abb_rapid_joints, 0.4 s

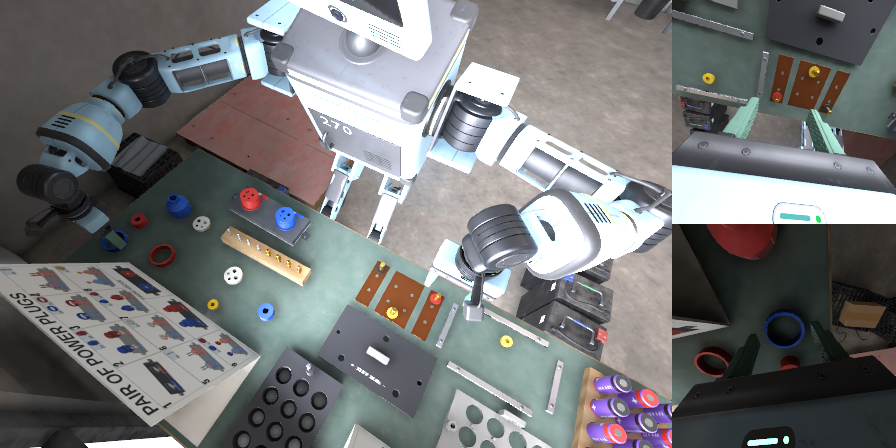R joints 113 44 -97 58 93 -82 15, 623 -413 34, 0 1 -100, -1 -100 -1, 72. L joints 124 78 -84 126 -79 100 -130, 377 360 174, -1 -1 -100, 1 -100 1, 68. Torso joints 418. Base. Camera 686 270 754, -47 -25 -85, -51 86 3
T_ROB_R: MoveAbsJ [112.7,43.6,-96.6,57.9,93.3,-81.8,14.6], vmax, fine, tool0;
T_ROB_R: g_MoveTo 72.0;
T_ROB_L: MoveAbsJ [124.5,77.6,-84.2,125.6,-79.1,100.4,-130.5], vmax, fine, tool0;
T_ROB_L: g_MoveTo 67.9;
Set_torso [418.2];
Set_base [0.0,0.0,0.0];

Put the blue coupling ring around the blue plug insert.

T_ROB_R: MoveAbsJ [110.9,43.4,-96.5,57.7,92.5,-80.0,14.8], vmax, fine, tool0;
Set_base [-0.2,0.0,0.0];
